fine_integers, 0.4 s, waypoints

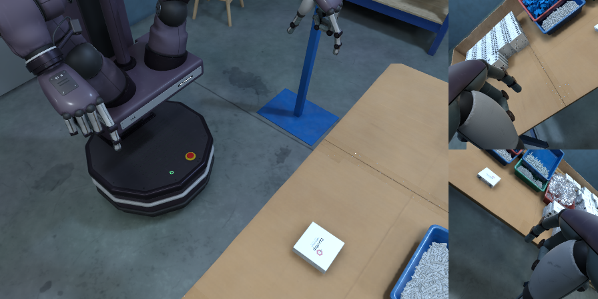R 474 -399 255, 0 0 -100, 100 -1 0, 80, tips 15 -24 138, 15 108 141, 6 35 80, -9 32 70, -22 32 63. L 656 138 272, 0 0 -100, -100 0 0, 82, tips 15 25 137, 15 -109 141, 7 -35 80, -9 -32 70, -22 -32 63. Camera 996 -602 795, -41 48 -78, 76 65 -1
47402,-39930,25527,-22269,-22135,-79,8026,1520,-2374,13751,1517,10762,14060,623,3541,8019,-854,3226,7043,-2198,3163,6301,65573,13787,27227,22209,-22212,-33,8203,1511,2473,13727,1512,-10943,14055,660,-3517,7960,-906,-3208,7030,-2209,-3167,6270

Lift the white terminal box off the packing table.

53153,-37341,22989,-24334,-19828,-1994,6524,1506,-1051,14202,1519,9615,14155,621,3541,7715,-843,3243,6792,-2195,3164,6096,65581,13791,27219,22207,-22222,-15,8209,1504,2439,13741,1563,-10930,14061,658,-3516,7948,-904,-3209,7019,-2188,-3115,6318
